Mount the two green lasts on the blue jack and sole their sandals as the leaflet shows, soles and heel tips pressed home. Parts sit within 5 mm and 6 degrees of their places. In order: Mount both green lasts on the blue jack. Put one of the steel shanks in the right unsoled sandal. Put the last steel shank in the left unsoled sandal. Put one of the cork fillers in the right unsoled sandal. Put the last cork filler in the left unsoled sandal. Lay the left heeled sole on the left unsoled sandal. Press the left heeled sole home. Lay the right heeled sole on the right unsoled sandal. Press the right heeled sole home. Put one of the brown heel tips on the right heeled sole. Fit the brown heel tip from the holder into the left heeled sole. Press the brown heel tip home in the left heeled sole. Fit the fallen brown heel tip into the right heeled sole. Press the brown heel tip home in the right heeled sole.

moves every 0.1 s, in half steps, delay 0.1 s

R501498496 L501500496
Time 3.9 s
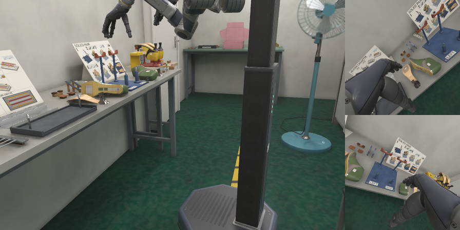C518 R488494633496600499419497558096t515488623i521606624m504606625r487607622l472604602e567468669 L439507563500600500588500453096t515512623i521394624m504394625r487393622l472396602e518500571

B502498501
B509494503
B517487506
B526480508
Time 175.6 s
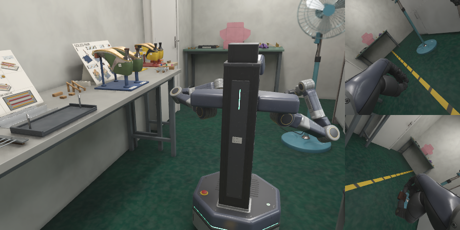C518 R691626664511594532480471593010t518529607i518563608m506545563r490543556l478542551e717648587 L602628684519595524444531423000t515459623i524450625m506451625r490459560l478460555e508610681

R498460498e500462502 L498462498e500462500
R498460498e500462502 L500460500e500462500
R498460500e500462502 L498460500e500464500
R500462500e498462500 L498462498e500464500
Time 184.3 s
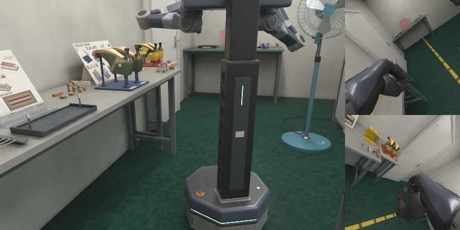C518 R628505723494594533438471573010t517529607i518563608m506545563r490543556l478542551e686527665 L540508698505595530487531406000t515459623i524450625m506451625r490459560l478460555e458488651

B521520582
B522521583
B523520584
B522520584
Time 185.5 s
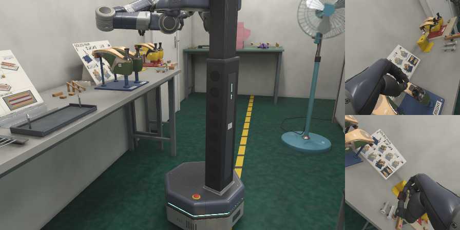C518 R500505739474594521405471512010t517529607i518563608m506545563r490543556l478542551e582527736 L452508661484595526554531422000t515459623i524450625m506451625r490459560l478460555e422488571

B516514561
B515513556
B514512551
B512511545
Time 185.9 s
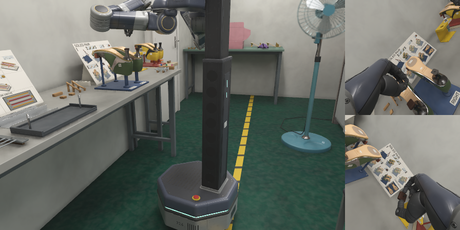C518 R468505728470594516405471494010t517529607i518563608m506545563r490543556l478542551e549527740 L435508643479595523568531433000t515459623i524450625m506451625r490459560l478460555e424488549

B510509539
B509507532
B508506526
B506505520
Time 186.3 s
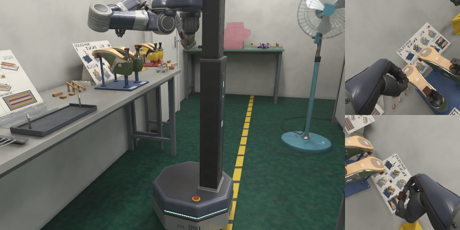C518 R449505717469594512406471482010t517529607i518563608m506545563r490543556l478542551e528527740 L427508628476595520575531442000t515459623i524450625m506451625r490459560l478460555e427488534

B503503513
B501501506
hold
hold
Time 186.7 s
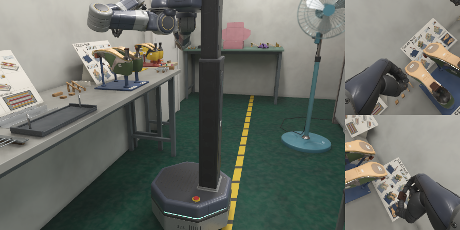C518 R442505713468594511407471478010t517529607i518563608m506545563r490543556l478542551e521527739 L424508623476595519578531445000t515459623i524450625m506451625r490459560l478460555e428488529

hold
hold
hold
hold
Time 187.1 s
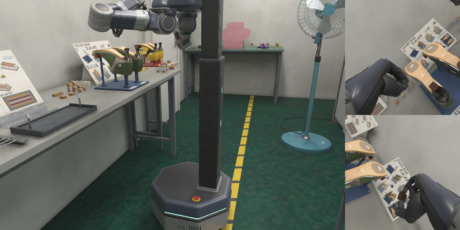C518 R443505713468594510407471478010t517529607i518563608m506545563r490543556l478542551e521527739 L425508624475595519578531445000t515459623i524450625m506451625r490459560l478460555e428488529

hold
R499496484494496509500 L492486478505502497500
R495492469489490518500 L483474460508504489500t500501500i500499500m500498500r500500501l501500501
R493490462488488520500 L481476470513506482500t500510501i502489501m500488501r500500502l501501502
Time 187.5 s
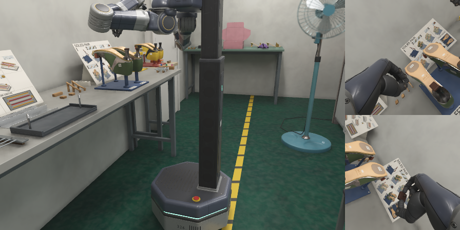C518 R442505712465593508408468478010t517529607i518563608m506545563r490543556l478542551e521528738 L424507622477595520578531445000t515459623i524450625m506451625r490459560l478460555e430490527

R493490462488490520500 L483484493518508477500t500518501i501482501m501480501l501502503
R492492464486490522500 L484488509523510474500t500517500i501481500m500481500r500500502l500501503
R492494466486488522500 L487490516523510474500t500511500i499488500r500500502
R492492466486488520500 L489492518523508474500r500500502
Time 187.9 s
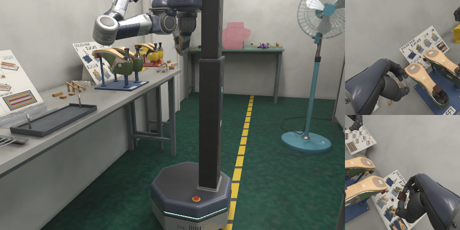C518 R440503704451587496416452475010t517529607i518563608m506545563r490543556l478542551e519538733 L420503620494594533579525444026t515474624i525433626m507432625r490459563l479461558e434503522

R492492466488490520500 L489492518523508472500i499498500l500500501e500544512
R492492464488490522500 L489492516523510472500r500501501e502538513
R492492464486488522500 L489492516523510472500r500501501
R492492464486488520500 L489492516523510472500
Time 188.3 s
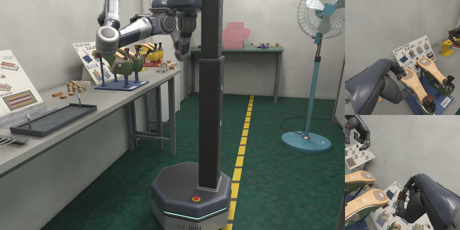C518 R437501696439577484427437473010t517529607i518563608m506545563r490543556l478542551e518547725 L418501625516586549580518442036t515479624i524428626m506428625r490459565l478461559e434512524

R492494466488490520500 L489492516521510473500
R492494466488490522500 L489494518523510474500r500500501
R494494464486488522500 L489494518523508472500
R492494464486488520500 L489494518523508472500
